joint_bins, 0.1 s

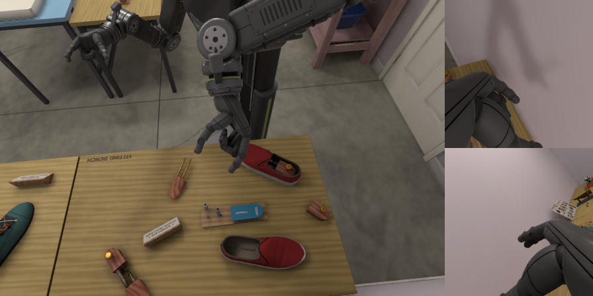R joints 10 20 -15 140 18 -47 92, 481 -70 456, 43 90 -4, 89 -42 15, 81, tips 13 -11 103, 20 89 104, 5 90 105, -9 34 55, -18 33 50. L joints 19 136 -10 138 -100 74 22, 389 441 518, 84 26 -47, 49 -74 47, 40, tips 13 -4 104, 12 -76 106, 5 -36 62, -8 -34 55, -18 -33 50. Torso joints 853. Base. Camera 489 624 918, -26 -42 -87, -81 58 -4

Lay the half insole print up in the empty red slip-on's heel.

128 128 128 128 128 128 128 255 128 128 128 128 128 128 128 128 128 128 128 128 128 128 128 124 128 125 126 136 125 135 131 128 128 128 128 128 128 128 128 128 128 128 128 128 128 128 128 128 128 128
